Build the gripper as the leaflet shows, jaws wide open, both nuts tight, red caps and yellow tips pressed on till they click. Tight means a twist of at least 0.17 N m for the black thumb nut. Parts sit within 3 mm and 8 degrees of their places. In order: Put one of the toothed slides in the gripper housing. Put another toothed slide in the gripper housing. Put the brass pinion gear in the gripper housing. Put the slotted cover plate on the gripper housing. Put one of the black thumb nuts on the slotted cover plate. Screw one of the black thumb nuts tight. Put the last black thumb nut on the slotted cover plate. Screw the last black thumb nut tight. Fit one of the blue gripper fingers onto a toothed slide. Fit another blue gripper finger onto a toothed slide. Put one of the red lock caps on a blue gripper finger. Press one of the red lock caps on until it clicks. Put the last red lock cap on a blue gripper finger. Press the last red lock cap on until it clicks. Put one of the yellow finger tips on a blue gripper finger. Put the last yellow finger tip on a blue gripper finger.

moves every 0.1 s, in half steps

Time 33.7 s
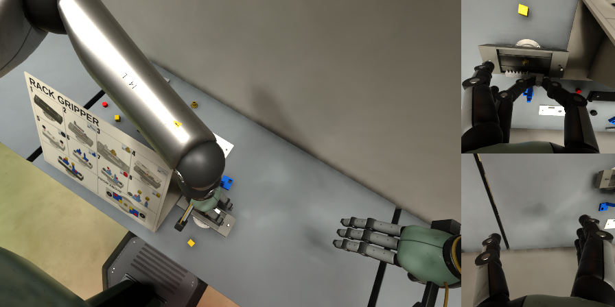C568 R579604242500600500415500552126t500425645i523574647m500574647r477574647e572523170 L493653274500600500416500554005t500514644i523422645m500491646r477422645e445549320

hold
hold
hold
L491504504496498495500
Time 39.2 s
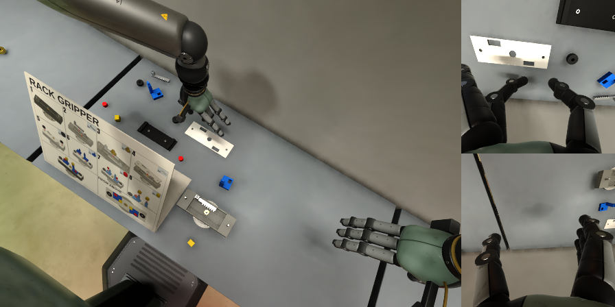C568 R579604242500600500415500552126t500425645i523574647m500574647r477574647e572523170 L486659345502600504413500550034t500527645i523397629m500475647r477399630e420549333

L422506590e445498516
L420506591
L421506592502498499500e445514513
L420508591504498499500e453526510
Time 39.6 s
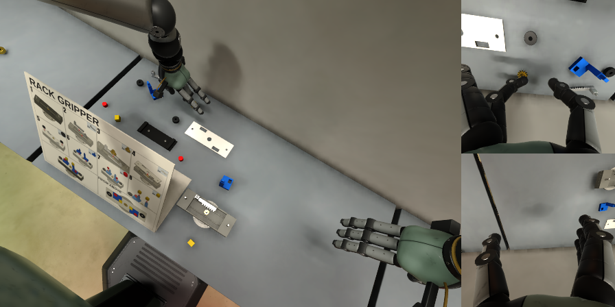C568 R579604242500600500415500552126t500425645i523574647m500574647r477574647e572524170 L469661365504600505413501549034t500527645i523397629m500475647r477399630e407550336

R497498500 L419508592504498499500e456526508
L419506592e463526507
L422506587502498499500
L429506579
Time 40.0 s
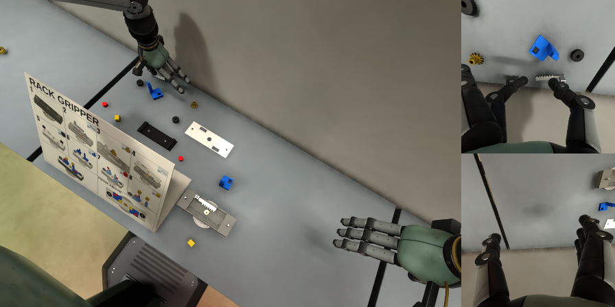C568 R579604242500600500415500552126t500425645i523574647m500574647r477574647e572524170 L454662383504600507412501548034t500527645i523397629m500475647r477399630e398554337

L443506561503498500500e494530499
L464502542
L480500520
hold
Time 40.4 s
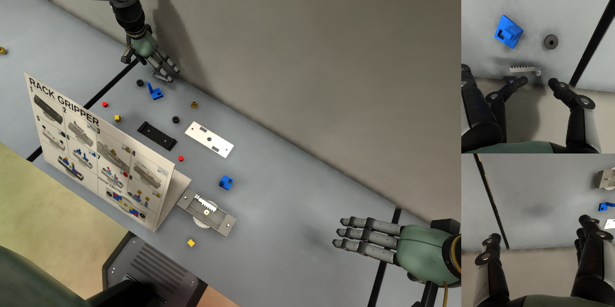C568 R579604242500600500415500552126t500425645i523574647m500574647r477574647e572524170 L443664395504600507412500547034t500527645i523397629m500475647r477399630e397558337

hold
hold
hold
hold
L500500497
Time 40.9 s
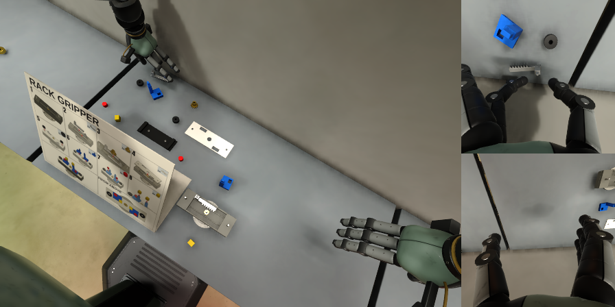C568 R579604242500600500415500552126t500425645i523574647m500574647r477574647e572524170 L443664395504600508412500547034t500527645i523397629m500475647r477399630e396558337

hold
hold
hold
L498508497t500497500m500504500
L499518498t500495500m500506500
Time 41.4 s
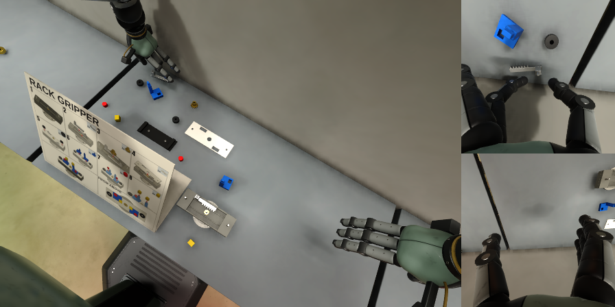C568 R579604242500600500415500552126t500425645i523574647m500574647r477574647e572524170 L443664395504600508412500547033t500526645i523397629m500475647r477399630e397559337

L500524497m500506500
L500528497500498500500t500495500m500506500
L500526497t500495500m500506500
L499520498t500495500m500506499
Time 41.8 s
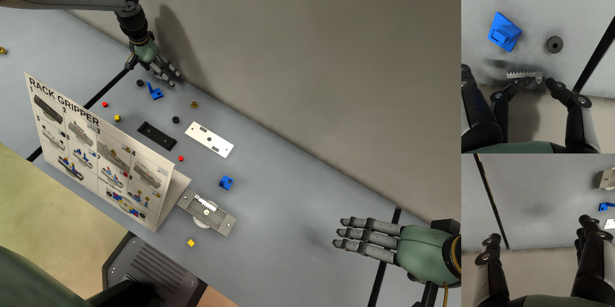C568 R579604242500600500415500552126t500425645i523574647m500574647r477574647e572524170 L444671395504600508411500546019t500520645i523397629m500483647r477399630e399563337

L498514497t500495500m500506499
L499506498t500495500m500506500
L499502498t500495500
Lt500501500m500502500
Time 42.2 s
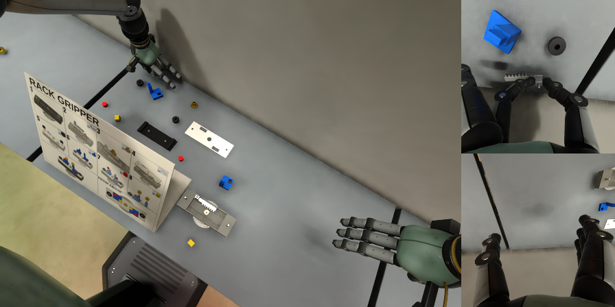C568 R579604242500600500415500552126t500425645i523574647m500574647r477574647e572524170 L444673395504600508411500546009t500516645i523397629m500488647r477399630e400565337

Lt500494497i500502502m500510495r500500499
Lt500487494i500505504m500521489r500503502
Lt500481491i500506505m500527484r500506505
Li500506505m500525486r500506504
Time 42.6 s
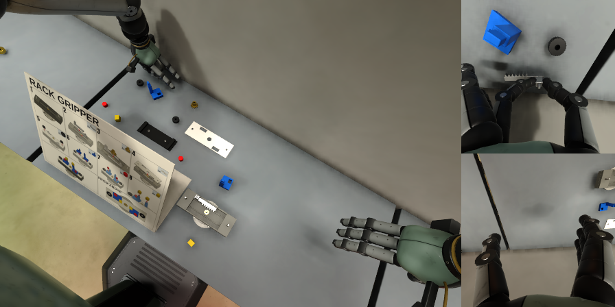C568 R579604242500600500415500552126t500425645i523574647m500574647r477574647e572524170 L444673395504600508411500546006t500515644i523401632m500491646r477403634e400565337

Li500506505m500525486r500504503
Li500506505r500503502
L498494497i500507505
L499470496500502500500
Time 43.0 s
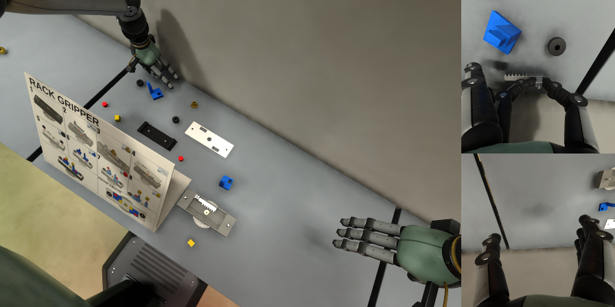C568 R579604242500600500415500552126t500425645i523574647m500574647r477574647e572524170 L444673395504600508411500546006t500514644i523408638m500491646r477412641e400564337

L505446489500506500500
L524440458500526500500i500502501m500526486r500498499
L543450424499550506500
L556464404499564506500i500503502e513456498
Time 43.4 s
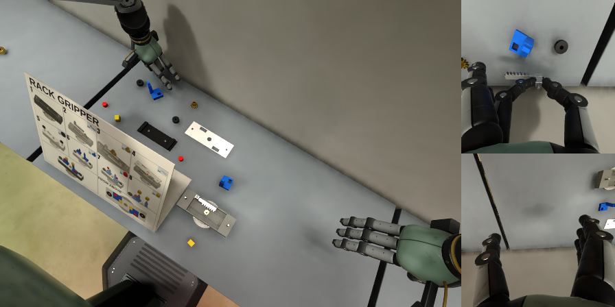C568 R579604242500600500415500552126t500425645i523574647m500574647r477574647e572524170 L448663389505600507418500558006t500514644i523412640m500490646r477412641e395555337

Re501498504 L561480398498568507500i500504502e529464499
L564488398498568507500e536476496
L564490394498568507500e542482494
L564484398498568504500t500484493i500503501m500526485e548476492
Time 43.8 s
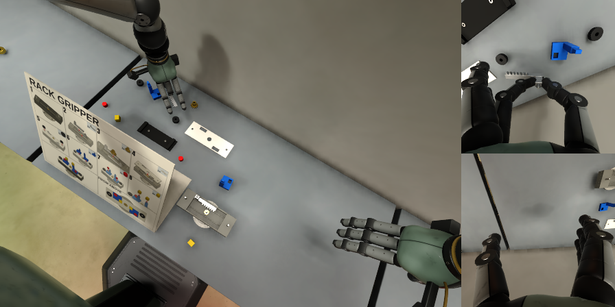C568 R579605242500600500415500552126t500425645i523574647m500574647r477574647e572524170 L462659367503600505458497591006t500514644i523416643m500490646r477411640e401548337

L560488396498570504500e556478489
L560488396498570504500i500504502e559480486
L563488397496568505500e570480481
L563488397495568504500i500503501
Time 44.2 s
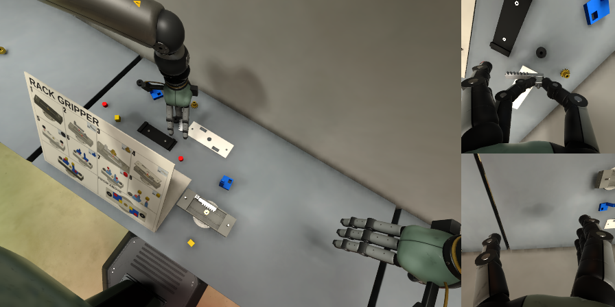C568 R579604242500600500415500552126t500425645i523574647m500574647r477574647e572524170 L478656342501600502516498599006t500514644i523420644m500490646r477411640e414543334

L563488397497568502500
L561488398497568502500
L561488398496568501500
L561486398496570501500e575482457
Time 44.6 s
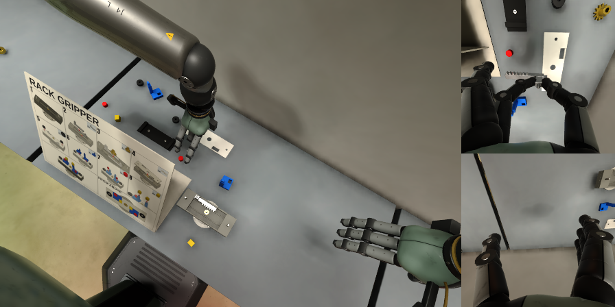C568 R579604242500600500415500552126t500425645i523574647m500574647r477574647e572524170 L490654323499600500558500581006t500514644i523422645m500490646r477411640e430540328

L560486396496570501500e581482448
L557486396496570501500
L555488393494570499500
L544488391494572499500
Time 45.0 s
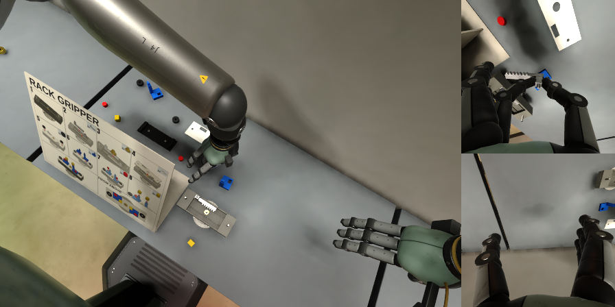C568 R579604242500600500415500552126t500425645i523574647m500574647r477574647e572524170 L504652300498600497592503540006t500514644i523422645m500490646r477411640e446536316

L530486386494574499500
L510486381494574499500
L490488381493574498500
L472492387493570498500e525498469
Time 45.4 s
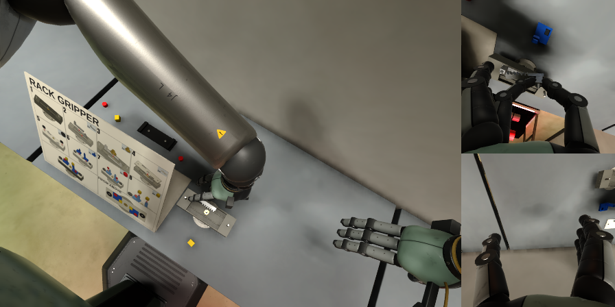C568 R579604242500600500415500552126t500425645i523574647m500574647r477574647e572523170 L509649272496600494598502478006t500514644i523422645m500490646r477411640e457533305

L464498400495562496500e519506479
L472512431496542498500e518522487
L484524465497522500500e513538498
L493518488e507530502
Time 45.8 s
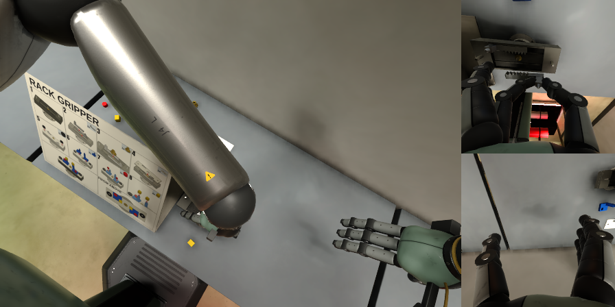C568 R579604242500600500415500552126t500425645i523574647m500574647r477574647e572523170 L504652256495600492585500447006t500514644i523422645m500490646r477411640e460537302

Le503512500
hold
L494498499500500500500
L496500501
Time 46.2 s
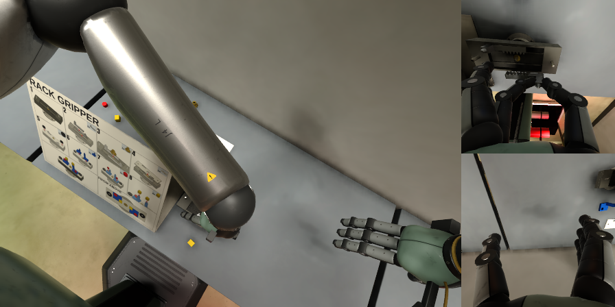C568 R579604242500600500415500552126t500425645i523574647m500574647r477574647e572523170 L504652256495600492585500447006t500514644i523422645m500490646r477411640e460538303

L498506504504504505500e510512490
L498514504506508508500e519522481
L498516501504508509500e519524481
L500514503505506506500e515522484
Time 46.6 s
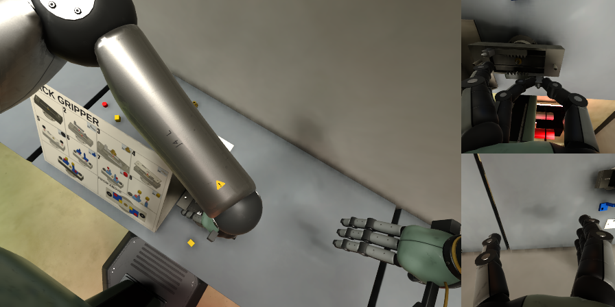C568 R579604242500600500415500552126t500425645i523574647m500574647r477574647e572523170 L504655257490599495582505443006t500514644i523422645m500490646r477411640e463542300

L497510502502504503500e508524494
L496506501501502502500e503518500
Le503512498
hold
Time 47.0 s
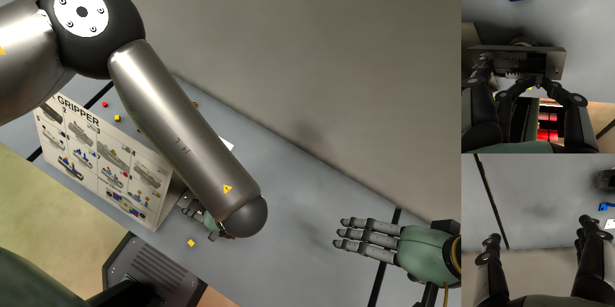C568 R579604242500600500415500552126t500425645i523574647m500574647r477574647e572523170 L504657257488599496581508442006t500514644i523422645m500490646r477411640e464545300

hold
hold
hold
hold
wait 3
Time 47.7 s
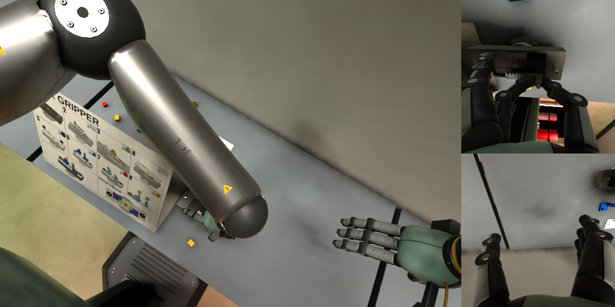C568 R579604242500600500415500552126t500425645i523574647m500574647r477574647e572523170 L504657257488599496581508442006t500514644i523422645m500490646r477411640e464545300

L496498501
hold
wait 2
L496500498
L496504498e501514502
